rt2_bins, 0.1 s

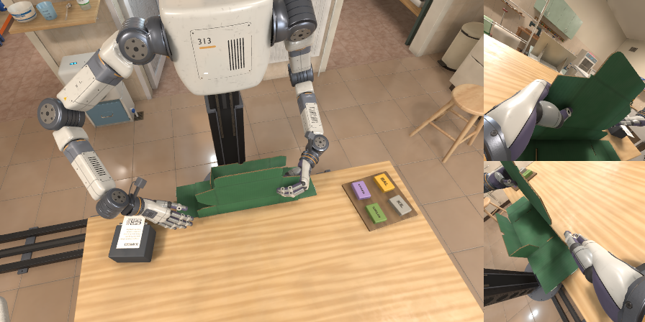R 323 -255 890, -68 35 -65, 69 59 -41, 29, tips 55 104 74, 27 143 97, 4 153 102, -18 144 98, -40 123 86. L 377 121 929, 14 -96 -24, -99 -12 -11, 0, tips 21 -44 122, 21 -55 124, 4 -52 126, -12 -51 121, -27 -52 109. Base. Camera 804 -64 1762, -56 8 -82, 19 98 -4

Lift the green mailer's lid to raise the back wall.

0 124 141 123 126 128 124 178 128 128 128 128 128 128 128 128 128 128 128 128 128 128 128 128 128 128 128 128 128 255 127 129 128 128 128 128 128 128 128 128 128 128 128 128 128 128 128 128
